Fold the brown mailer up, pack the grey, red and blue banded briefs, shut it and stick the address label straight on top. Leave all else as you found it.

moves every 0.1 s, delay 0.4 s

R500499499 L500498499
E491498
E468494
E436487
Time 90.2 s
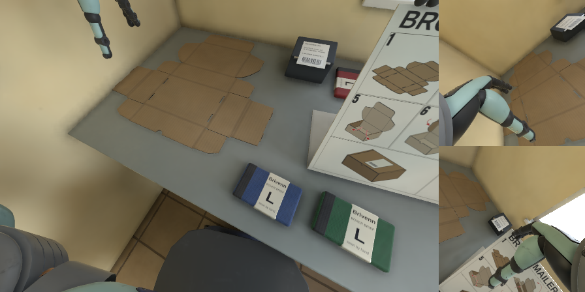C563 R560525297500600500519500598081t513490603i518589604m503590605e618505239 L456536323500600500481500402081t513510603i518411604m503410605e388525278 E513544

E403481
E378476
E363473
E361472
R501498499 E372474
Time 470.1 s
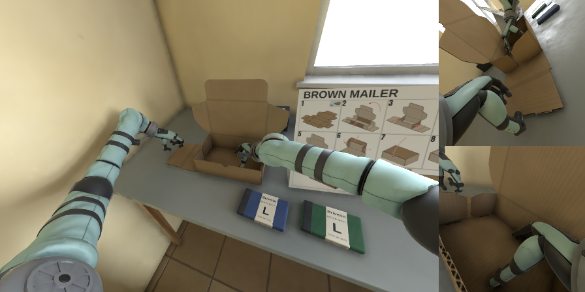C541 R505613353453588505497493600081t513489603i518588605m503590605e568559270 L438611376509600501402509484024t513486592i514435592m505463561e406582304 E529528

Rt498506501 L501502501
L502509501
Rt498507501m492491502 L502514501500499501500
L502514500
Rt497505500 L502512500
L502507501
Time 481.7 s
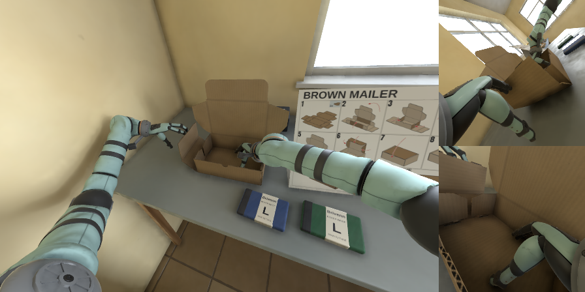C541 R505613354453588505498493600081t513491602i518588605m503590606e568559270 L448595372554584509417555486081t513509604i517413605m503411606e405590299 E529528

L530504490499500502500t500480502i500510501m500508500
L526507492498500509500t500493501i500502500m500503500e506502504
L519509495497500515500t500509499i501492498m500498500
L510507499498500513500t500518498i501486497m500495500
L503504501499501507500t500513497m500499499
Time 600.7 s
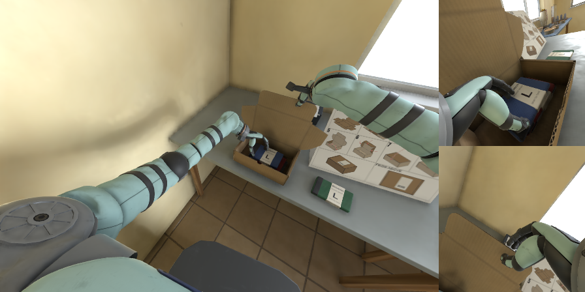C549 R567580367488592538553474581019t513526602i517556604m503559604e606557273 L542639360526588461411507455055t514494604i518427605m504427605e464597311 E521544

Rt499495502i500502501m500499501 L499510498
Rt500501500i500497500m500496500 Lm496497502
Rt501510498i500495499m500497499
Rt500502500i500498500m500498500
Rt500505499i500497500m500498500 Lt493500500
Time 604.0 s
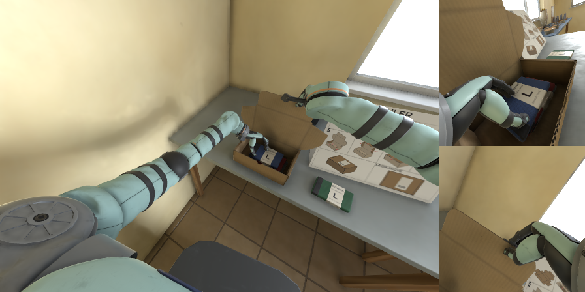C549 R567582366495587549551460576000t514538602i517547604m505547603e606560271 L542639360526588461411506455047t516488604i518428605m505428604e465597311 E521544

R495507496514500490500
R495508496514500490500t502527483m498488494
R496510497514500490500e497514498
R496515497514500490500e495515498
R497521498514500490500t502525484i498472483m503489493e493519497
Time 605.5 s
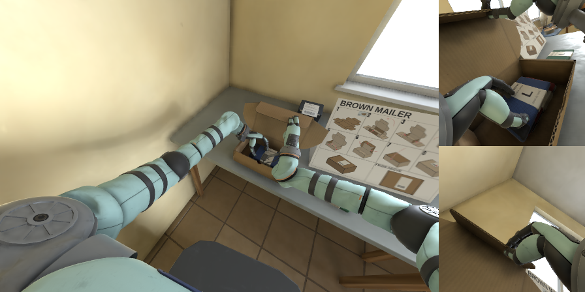C549 R565601363527517595510402515000t513537602i517547604m506550605e598586268 L542639360526588461411507455048t517488604i518428605m505428604e465597312 E521544

R496489496492500505500t501501499m500499499
R496489497492500505500t501498499i500503500m501502499e510490500
R496489497492500505500t500491501i500507501m500506500e509490500
R497489497492500505500i500506500e508492499
R499488499491500506500t499489502i499508500m499508500e507491499
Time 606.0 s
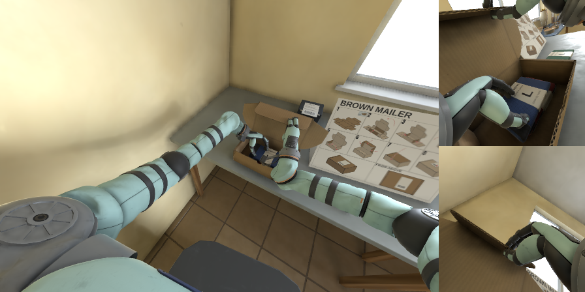C549 R563599360525523594514403520003t513536603i518550605m506552605e598587267 L542639360526588461411507455048t517489604i518428605m505429604e465597311 E521544

R501487501491500506500i500505500m498504500e507490500
R501487501491500507500t499492501i500505500m498504500e506489501
R499486499490500507500i500502500m499501500
R492480491489500507500t500494500m499502500
R487476485486501509500t500496500m500501500
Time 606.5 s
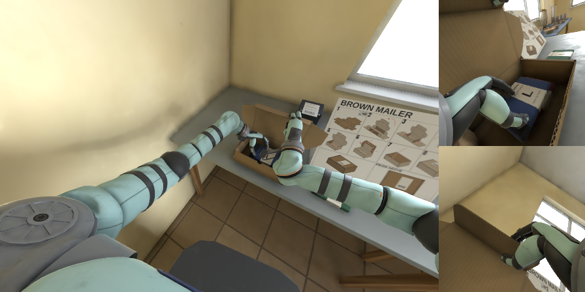C549 R561594358522540589523409536021t513525604i517559605m505560605e603582266 L542639359526588461411507455048t517489604i518428605m506429604e465597311 E521544

R495475497482502511500t500495500i500503500m500503500e499487507
R503475513478502512500i500502500m500502500e496476514
R507476521475502513500t500495500i500505500m500504500e492471517
R508479522475502513500t500497500i500502500m500502500e489470518
R506489521474502513500t500495500i500505500m500505500
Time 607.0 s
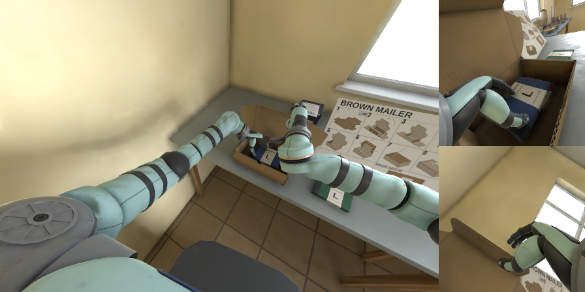C549 R558584354515563576536425555033t513517604i517562605m504563605e606578266 L542639360526588461411507455048t517489604i518428605m506429604e465597311 E521544

R504500517475501513500
R502503510485500509500
L498510497
hold
hold
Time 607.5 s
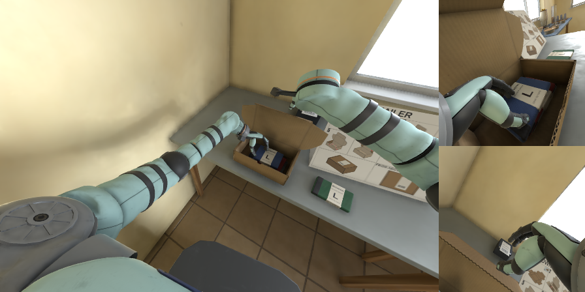C549 R561576364499592538552468579044t512511604i518568605m504568605e601563275 L542639359526588461411507455048t517489604i518428605m506429604e465597311 E521544

R503506508489501505500t500498500i500502500m500502500
R504514516478501511500
R505523519478500512500t500496500i500503500m500503500
R506530518483500509500t501498500i500501500m500501500
R503528508491501504500
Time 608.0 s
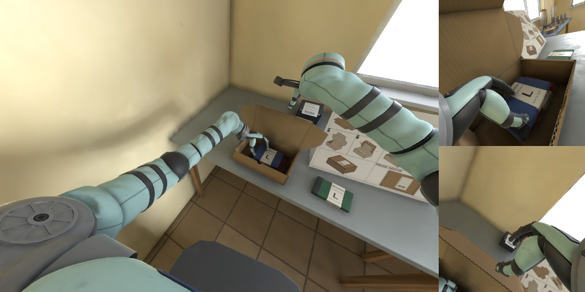C549 R562578366491597524554485583048t512509604i518570605m504570605e596560278 L542639359526588461411507455048t517489604i518428605m506429604e464597311 E521544

R498522499t500503500i500498500m500498500
R498518497499500501500t500507500i500496500
R500516499497500503500t501516499i500490500m500495500
R501514501496500503500t502529495i500482498m500491499 L499510498
R501514501497500502500t502532492i500480496m500488498
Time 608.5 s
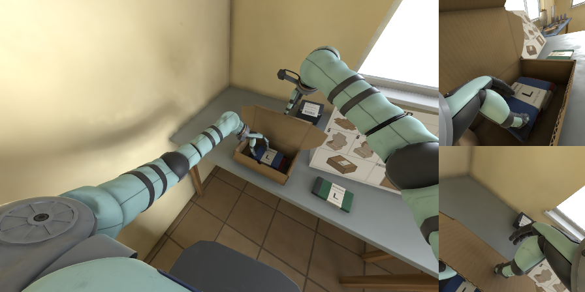C549 R563591371479598498555514582053t513506604i518572605m503572605e585558283 L542639359526588461411507455048t517489604i518428605m506429604e465597311 E521544

R500513501498500501500t502525492i500484496m500488498
R501513502t499488502i500506501m500500501
R501512502501500499500t498483503i500509502
R501511502504500497500i500508502m500502501
R502509502506500496500t498492502i500501501
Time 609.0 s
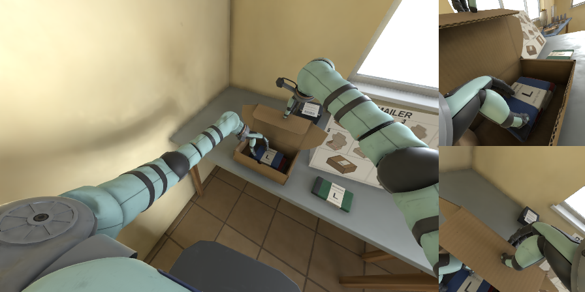C549 R562598370475596493554520582017t514528602i518556604m504560604e583561284 L542639360526588461411507455048t517489604i518428605m506429604e465597311 E521544

R502507501507500495500t499499500i500497500m500498500
R501507501508500494500t500508499i500497499m500499500
R501505501510500493500t501514498i500496499
R501505501510500493500
R501505502509500494500
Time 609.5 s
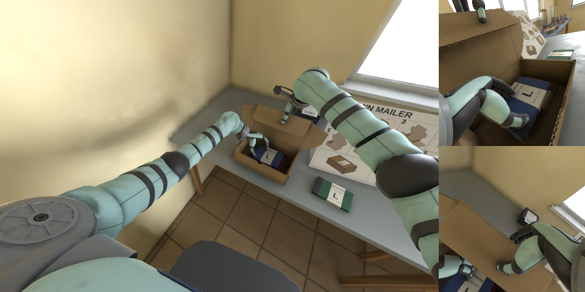C549 R563602371479598499555513583039t512510605i518562606m504560605e584564283 L542639359526588461411507455048t517489604i518428605m506429604e465597311 E521544

R501504502506500496500t500504500
R501502501502500499500
R500500500497500502500t500501500i500498500
R500498500493500505500
R500497500491500506500t500503500i500496499m500497500
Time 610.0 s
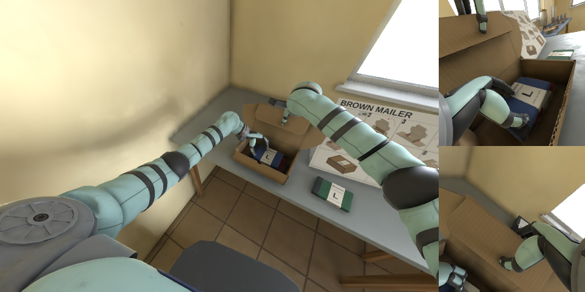C549 R563604372490598515555493583025t513521603i518558605m504560605e589569280 L542639360526588461411507455048t517489604i518428605m506429604e465597311 E521544

R499496499491500506500t500503500i500497499m500498500
R499496499491500506500t500502500i500499500m500499500
R499495499492500505500t500502499i500501500m500501499
R499493499496500503500t500501499i500501500m500502500
R500492500t500503500i500499500m500500499
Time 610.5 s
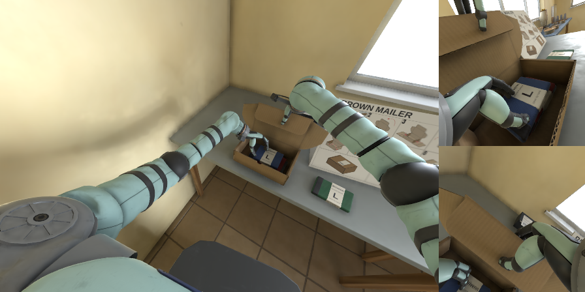C549 R563603371483598506555505583026t513519604i518558605m504559605e588568281 L542639359526588461411507455048t517489604i518428605m506429604e465597311 E521544

R500491500t500502500i500499500m500501500e502493501
R500491499501501499500t501500500i500502500m500503500
R500492499502500498500t500493499i500510499m500510500
R500491500503500498500t500498499i500504499m500503500
R499491500505500497500t500493500i500506500m500505500
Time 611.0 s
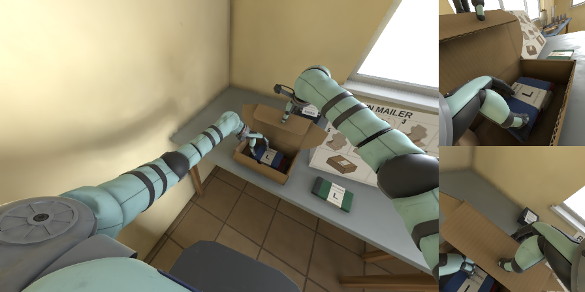C549 R562600370477597497554515582031t513517604i518560605m503561605e585564282 L542639359526588461411507455048t517489604i518428605m506429604e465597311 E521544

R500492500506500496500t500495500i500502500m500502500
R500492499506500495500t500488500i500507500m500507500
R499492499506500496500t499489500i500507500m500506500
R500495500504500498500t499491499
R500498501501500499500t500495499
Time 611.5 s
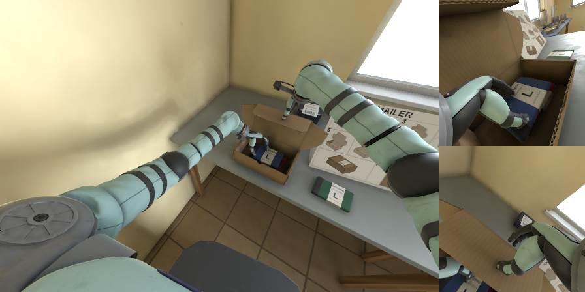C549 R562595370481598503555508583045t513511604i518568605m503568605e588562282 L542639359526588461411507455048t517489604i518428605m506429604e465597311 E521544

Rt500498500
hold
R501498498500500501500t500503501i500498500m500499500
R506490485501501503500t500506501i499496500
R513482470503502506500t500515501i499491500m500496500
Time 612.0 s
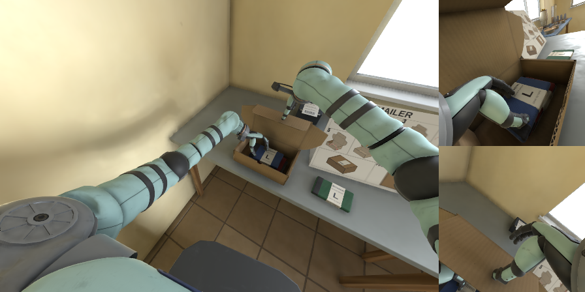C549 R562592370486599511555499583064t513498603i518575605m503574605e590563281 L542639359526588461411507455048t517489604i518428605m506429604e464597311 E521544

R520487460509503506500t501527498i499483499m500491499
R525496454514504505500t500500499i500500501m500498500
R527501452515505504500t500497499i500504500m500500501
R527504453515504504500t500493500i501505500m500500501
R528512457514504505500t500497500i500502499m500501500
